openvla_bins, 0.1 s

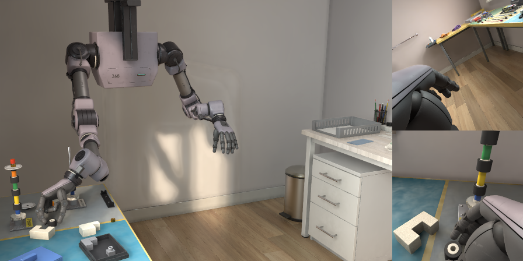R -467 289 1410, 7 95 -31, -99 3 -13, 31, tips 15 24 125, 22 69 126, 5 70 126, -11 40 66, -27 38 59. L 106 89 1922, -7 100 -4, -38 1 93, 96, tips 15 12 123, 26 -105 124, 5 -106 125, -16 -106 122, -40 -102 103. Base. Camera 1379, 0 -97 -22

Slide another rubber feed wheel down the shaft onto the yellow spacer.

128 128 128 128 128 128 57 128 130 128 128 126 128 128 126 128 128 128 128 128 128 128 128 128 128 128 128 128 255 128 128 128 128 128 128 128 128 128 128 128 128 128 128 128 128 128 128
